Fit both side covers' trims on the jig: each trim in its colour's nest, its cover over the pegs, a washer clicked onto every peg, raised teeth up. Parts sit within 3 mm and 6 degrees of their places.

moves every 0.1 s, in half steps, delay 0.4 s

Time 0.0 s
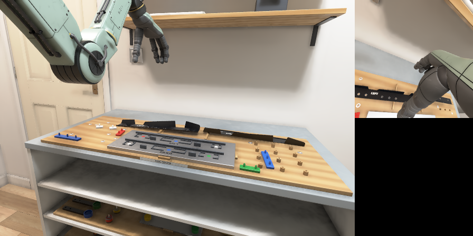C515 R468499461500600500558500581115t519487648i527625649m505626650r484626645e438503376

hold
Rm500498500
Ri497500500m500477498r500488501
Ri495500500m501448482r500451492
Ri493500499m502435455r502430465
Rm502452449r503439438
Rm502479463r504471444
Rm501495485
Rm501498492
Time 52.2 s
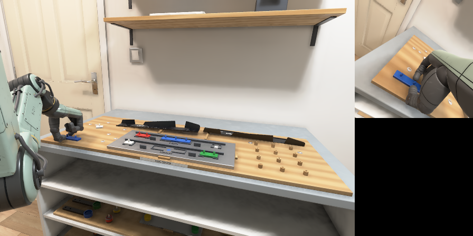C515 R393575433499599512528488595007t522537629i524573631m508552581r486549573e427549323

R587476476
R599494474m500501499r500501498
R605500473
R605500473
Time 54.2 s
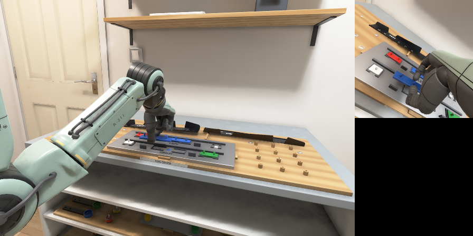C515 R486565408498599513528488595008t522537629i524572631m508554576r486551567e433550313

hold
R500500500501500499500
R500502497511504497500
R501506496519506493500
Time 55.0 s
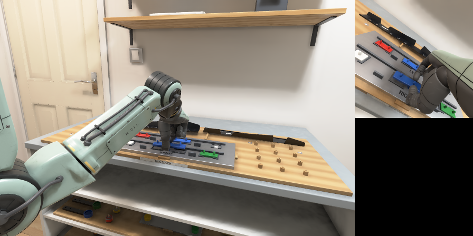C515 R493570406500598518529483594008t522537629i524572631m508554576r486551567e430550309

R494504500494500503500
R497502500489500506500t502505499r500501500
R499504501489500506500
R500504500493500505500
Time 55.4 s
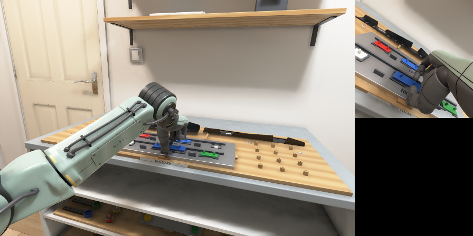C515 R493571406503597525530476592007t522537628i524573631m508554576r486551567e427550306

R500502500
R500500500499500501500
hold
hold
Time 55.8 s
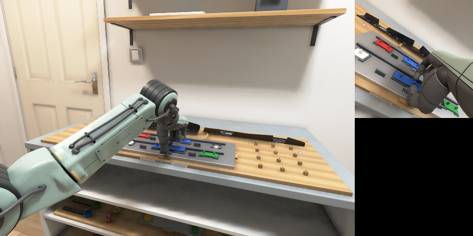C515 R493572406500598518531483593007t523537629i524573631m508554576r486552567e430550309

Rt500502499i500497499
Rt500501500i500500501
Rt500499500i500501500
hold
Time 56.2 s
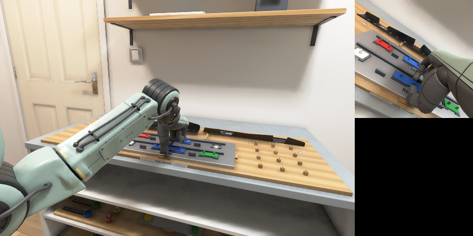C515 R493572406498598518531484594007t523538629i524573631m508554576r486552567e430550310

Rt500498500i500502499
Rt500497500i500504500m500499503r500499502
Rt500496500i499505499m500499507r500497507
Rt500498500m500500507r500497508
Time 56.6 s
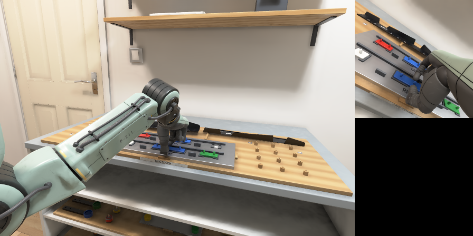C515 R492572406499598518531484594007t523537629i524574632m508554576r486552567e430550310

Rm500500507r500498508
Rm500500506r500499506
R500492500m500499505
R497476500
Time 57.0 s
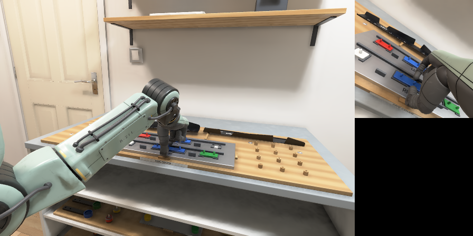C515 R492572406499598518531484594013t523534629i523579631m508553582r486549573e430550310

R484468512500496500500m499500502r500500501
R462472530499492499500
R443482548497488500500m500500501
R431494559499486501500i500499500
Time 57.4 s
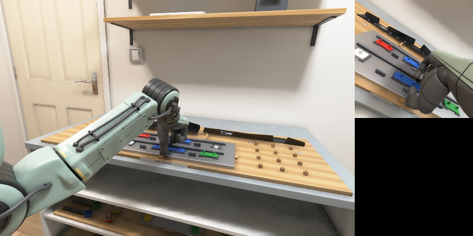C515 R492571406499598518531484594013t523534629i523579630m508553588r486548579e431550310

R425500562500484500500
R422500562500484500500
R424500561499484501500
R425498562499482501500
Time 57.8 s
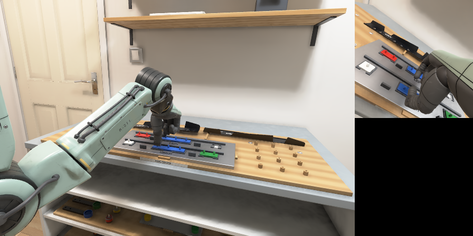C515 R483565413498599516525485596013t523534629i523579630m508553590r486548579e433550313

R424500563501482501500
R424500563501484501500
R422500562500484500500
R422498562500484500500
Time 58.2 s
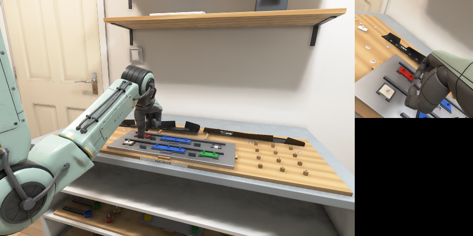C515 R466566427496599514513486598013t523534629i523578630m508552590r486548579e436550319

R424500563500484500500
R425500562501484501500
R424500563500484503500
R425500562499484501500
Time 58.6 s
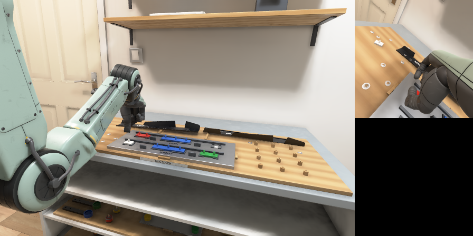C515 R449566441495599513500487599013t523534629i523578630m508552590r486548579e437548329

R428500559500484500500
R435502554500484500500
R447506544501488501500
R465510530501492501500
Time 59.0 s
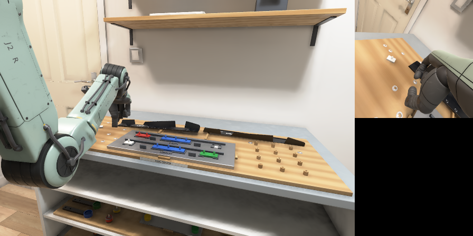C515 R430566456493599511487488598013t523534629i523578630m508552590r486548579e435545342

R480510517
R493504507
hold
hold
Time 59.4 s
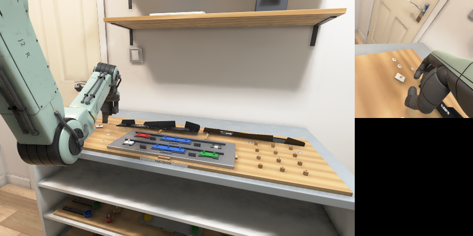C515 R418567466492599510478489597013t523534629i523578630m508552590r486548579e433542351

hold
hold
R490508502
R479516503
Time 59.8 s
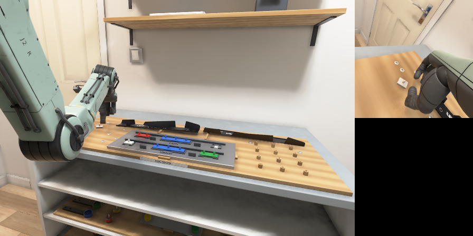C515 R417568467492599510477488597013t523534629i523578630m508552590r486548579e432542351

R475524504
R476526503501500499500
R486524501
R494520500
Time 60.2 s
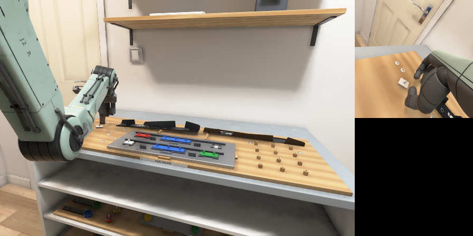C515 R415569467492599510477488597013t523534629i523578630m508552590r486548579e432542351

R500512500
R500504500
hold
hold
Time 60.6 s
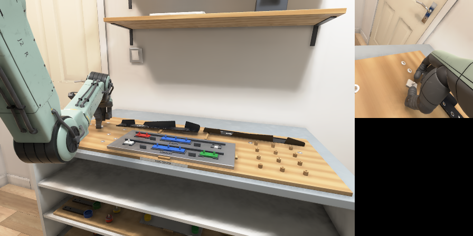C515 R411575468492599511477488597013t523534629i523578630m508552590r486548579e431542350

Rt500503500i501497500
Rt500505500i501495500
hold
Ri500495500
Rt500499500i500498500
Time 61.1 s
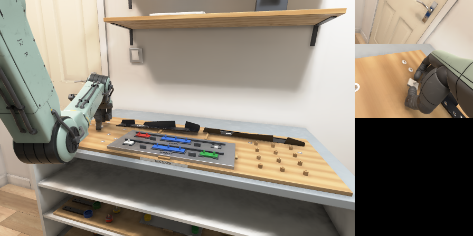C515 R411575468492599511477488597011t523535629i524577631m508552590r486548579e431542350

Rt500499499i500498499m500500499
Rt500502498i501496498m500500496r500500497
Rr500500496
Rt500505498i500496498m500500496
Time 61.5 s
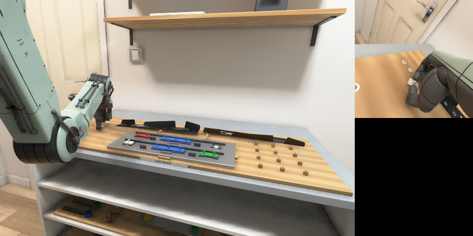C515 R411575468492599511477487597007t522537629i524573631m508552590r486548579e431542350

Ri500496498m500500496r500500497
Rm500500496r500500497
Rm500500496r500500497
R500490500m500500496r500501497
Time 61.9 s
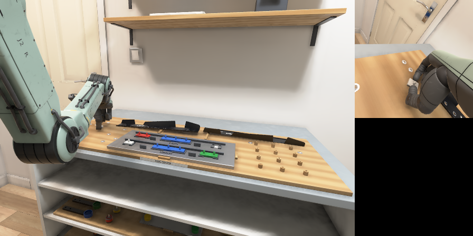C515 R411575468492599511477487597007t522537628i524573630m508553586r486548576e431542350

R500472500m500500496r500501497
R511456494
R532446486500504500500m500501497r500501497
R558454474500508500500
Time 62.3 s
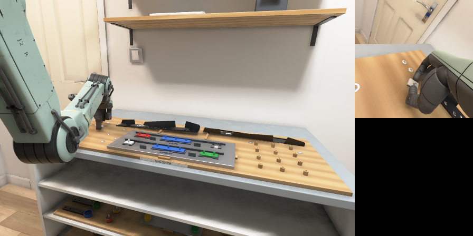C515 R411574468492599511477487597007t522537629i524573630m508553580r486549572e431542350

R582478466497510500500
R594496461497510500500r500502498
R597500458500512500500
R597500458500512500500
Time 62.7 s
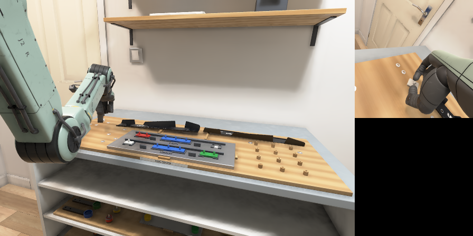C515 R418564465493599512480487597007t522537629i524573630m508553577r486550569e432543349

R597502458499512499500
R597502458499512499500
R596500460499512499500
R596500460499512499500
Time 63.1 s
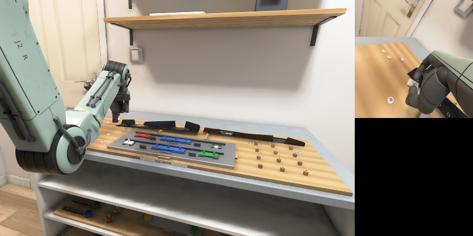C515 R442563455493599512490487599007t522537629i524573630m508554576r486552567e438545342

R596500460499512499500
R597500458499512499500
R597500458500512500500
R596500460500512500500
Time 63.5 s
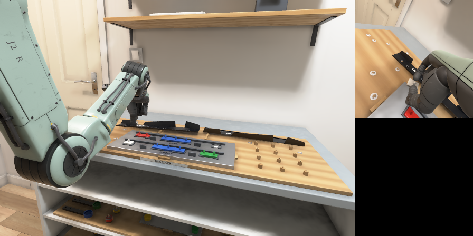C515 R463564446495599513499487599007t522537629i524573630m508554576r486552567e442546336

R596502460499512499500
R596500460499512499500
R594500458499512499500
R596500460499512499500
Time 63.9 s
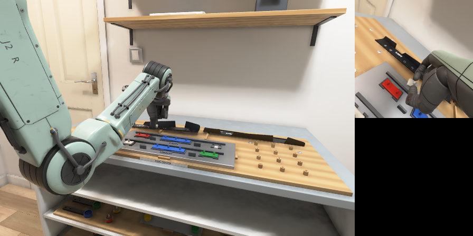C515 R484564436495599513508487599007t522537629i524573630m508554576r486552567e446547333

R596500460499512499500
R596500460499512499500
R596500460499512499500
R590504460500512500500
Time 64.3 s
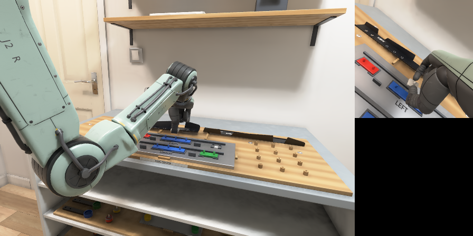C515 R506564427497599513517488598007t522537629i524573630m508554576r486552567e452546333

R583512465501510499500
R566520471499508499500
R543524482499506499500
R522520490
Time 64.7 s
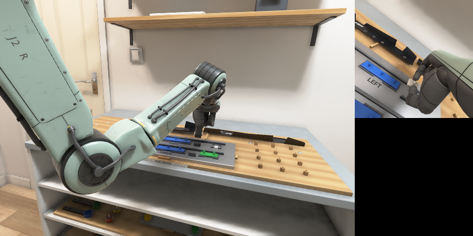C515 R526564419497599514525488596007t522537629i524573630m508554576r486552567e460544333

hold
hold
hold
hold
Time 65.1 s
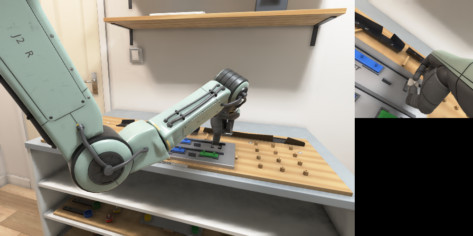C515 R535569415498599513528488595007t522537629i524573630m508554576r486552567e464543332

R500506500505502491500
R500510500509502484500
R499510499508500485500
R499508499507500490500
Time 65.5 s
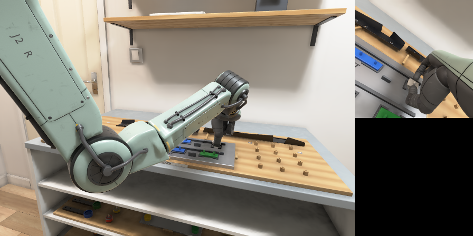C515 R535569415498599513528488595007t522537629i524573630m508554576r486552567e464543332

R496508499
R494506497500500500500
R496502499496500507500
R499504499491500513500t501504499i501495498
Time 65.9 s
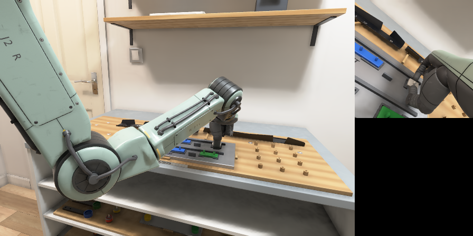C515 R535571415509598519527479594007t522537629i524573630m508554576r486552567e458545329

R503504500492500515500
R503504500496500513500
R501502499498500509500
hold
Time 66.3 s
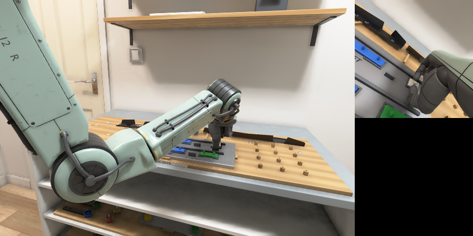C515 R534572415504599516528484595007t522538628i524573631m508554576r486552567e460545330

hold
Rt501502499i501496498
Rt500501500i500498500
Rt500499500i500501500
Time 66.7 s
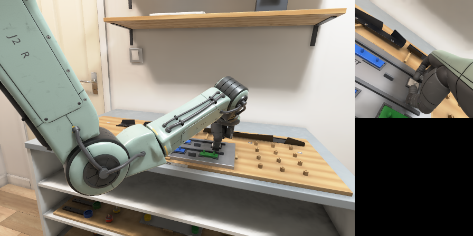C515 R534572415497599514529488595007t522538629i524573631m508554576r486552567e463543331

hold
R500500500t500498500
Rt500498500i500501500
Rt500495501i500503500
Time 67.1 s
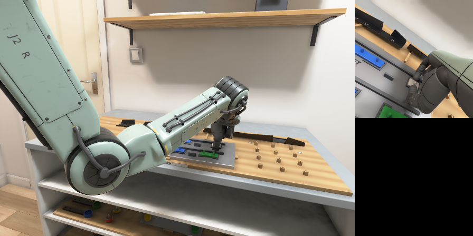C515 R534572415497599513529488595007t522538628i524574631m508554576r486552567e463543331

Rt500495501
Rt500494501i499504500
Rt500494501
R500500497
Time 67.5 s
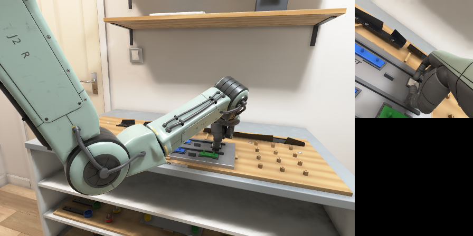C515 R534572415497599513529488595008t522537628i524574631m508554576r486552567e463543331

R500490497
R497478500t499495501
R489464509t499499500m500499503r500499502
R481456521497500500500t500503500m500499507r500497507
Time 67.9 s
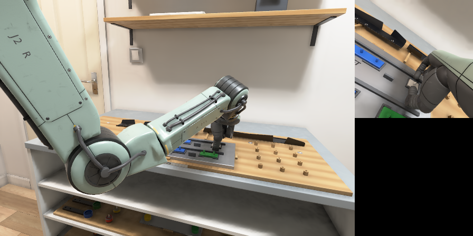C515 R534571415497599513529488595014t523533628i523578631m508554576r486552567e463543332

R472464531494500500500t500504500m500498509r500497509
R465480539494500500500m500500507r500498508
R471490533494500500500m500500506r500499506
R480492522
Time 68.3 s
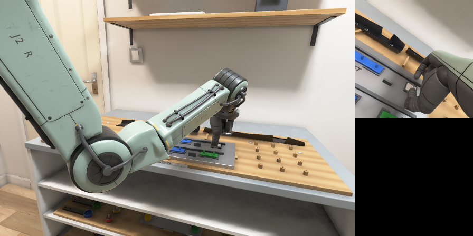C515 R532565417497599513529489595016t522531629i523578631m508553579r486551569e464542333

R491496510499500501500m500500503r500500502
hold
Rr500500501
hold
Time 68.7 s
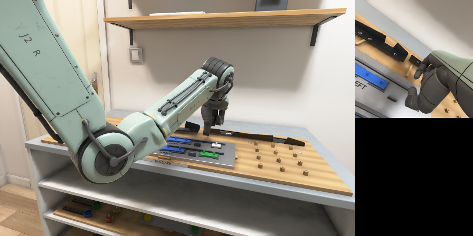C515 R526561423497600509529492595012t522534629i523578631m508552588r486548579e463542337

hold
Rt501497504i500505506m499500505
Rt501485515i500519517m498506527
Rt499468520i502535519m498534552
Rt501460514i507536512m500563553
Rt498468504i506525502m502560532
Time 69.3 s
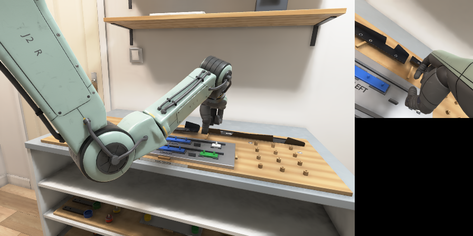C515 R526561424497600508529493595012t522534629i523579631m508552589r486548580e463541338

Rt497483498i505511498m501543508
Rt497494498i502504499m501519500
hold
R499498501t500502501i501501500m500496500
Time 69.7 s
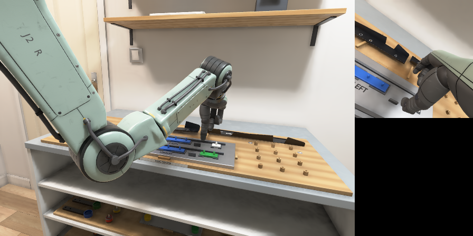C515 R526561424497600508529493595102t523493649i528621650m507606650r486548580e463541338

R497486503t500506501i501495500m500491500
R495474506t500509501i500491500m500488500
R485478516497500500500t500511501i500490500m500489500
R476490527494500500500t500509501i500490500m500489500
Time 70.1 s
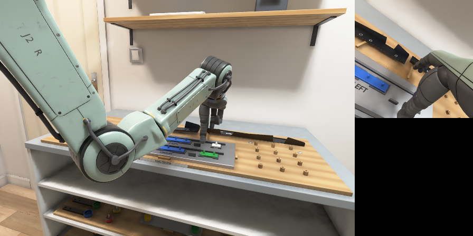C515 R526561424497600508529493595115t520487647i530624650m508625650r486548580e463541338

R473498533494500500500t500507499i500490500m500489500
R472500534494500500500t500504498i500489500m500489500
R471500533494500500500t500507499i500490500m500489500
R471500533494500500500t500509500i500490500m500489500
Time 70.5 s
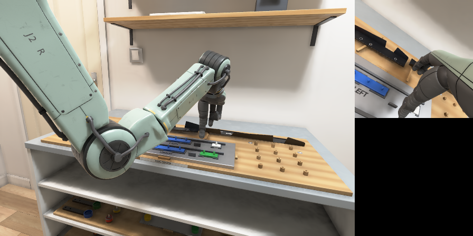C515 R522557427497600506529495595091t520500650i531611650m508609650r486548580e464540341

R471500533494500500500t500510500i500489500m500489500
R472500531494498500500t500511500i500489500m500489500
R470500530t500511500i500489500m500489500
R471498533496500499500t500511500i500489500m500489500
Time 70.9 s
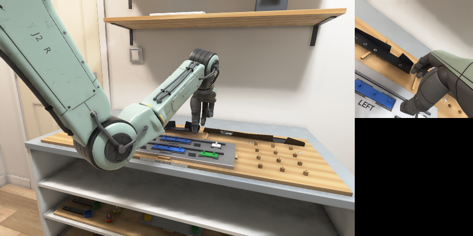C515 R517558433496600502529499596074t520506649i531600650m508597650r486548580e463539346

R471498533494500500500t500511500i500489500m500493500
R471500533494500500500t500511500i500494500m500495500
R472502531494500500500t500511500i500494500m500496500
R472500531t500511500
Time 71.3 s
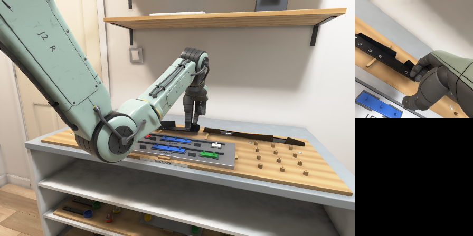C515 R510558440496600499529502596047t520519649i531586650m508583650r486548580e461538350

R472498531496500502500t500502499i500495499m500497499r500500499
R471500533494500500500t499500500i500499500m500499500r500501500
R471500533494498500500t499501500r500501500
R471500533494498500500t500504500i500499500m500499500
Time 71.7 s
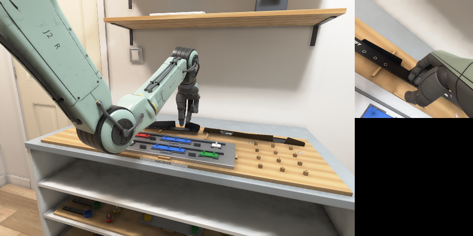C515 R504558447496600494529507596025t520532649i531577650m508576650r486548580e460535356

R472498531494500500500t501509498i500496498m500497498r500500497
R472500531494500500500t500502500i500500499m500501500r500499500
R471500533i500502500
R471498533497500500500
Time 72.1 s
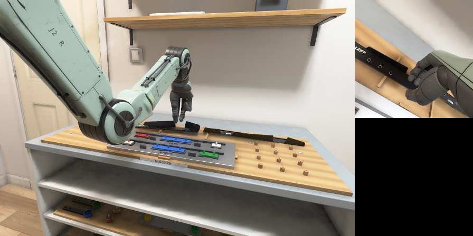C515 R497558455496599489528512595020t519536649i531575650m508574650r486549580e459532362

R470500530494500500500i500501501
R471500533494500500500
R471500533494498500500
R472500531496498499500
